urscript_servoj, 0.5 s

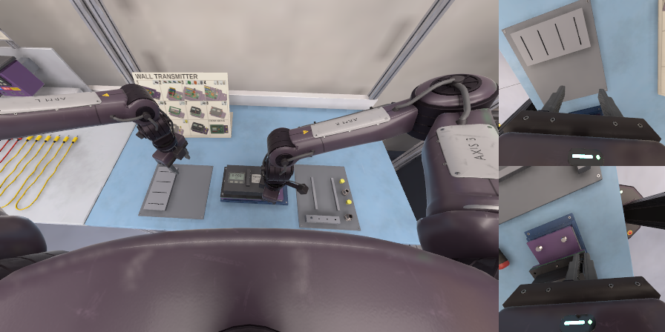R joints 90 26 -116 117 -66 -11 107, 337 -77 88, -1 0 -100, -95 31 1, 8. L joints 103 54 -122 107 -67 1 27, 447 265 134, 0 0 -100, 91 -41 0, 64. Torso joints 863. Base. Head 0 60. Camera 123 1 691, 49 0 -87, 0 -100 0
servoj([1.5683, 0.4478, -2.0295, 2.0417, -1.1574, -0.1984, 1.8668]) # right
rq_move(237) # right
servoj([1.7902, 0.9348, -2.1224, 1.8646, -1.1704, 0.0179, 0.4757]) # left
rq_move(106) # left
set_torso([0.863])
set_base([0.000, 0.000, 0.0000])
set_head([0.0014, 1.0511])

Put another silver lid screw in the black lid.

servoj([1.5625, 0.4395, -2.0267, 2.0248, -1.1581, -0.1862, 1.8600]) # right
rq_move(255) # right
servoj([1.7905, 0.9356, -2.1225, 1.8658, -1.1705, 0.0172, 0.4762]) # left
set_base([0.000, 0.000, 0.0001])
